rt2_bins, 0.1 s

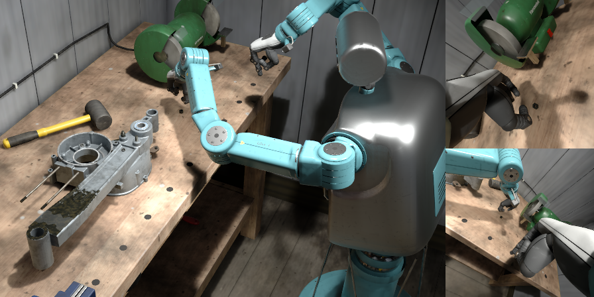R 473 -53 175, 0 0 -100, 100 0 0, 0, tips 21 44 80, 17 47 124, 6 43 74. L 698 48 53, 0 1 -100, -92 40 1, 14, tips 17 -26 107, 17 -67 108, 6 -44 74. Camera -212 1425 1142, 38 -69 -61, -87 -50 3

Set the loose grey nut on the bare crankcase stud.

0 128 128 128 128 128 128 255 128 128 128 128 128 128 128 128 128 129 127 124 128 128 128 216 128 128 128 128 128 128 128 128 128
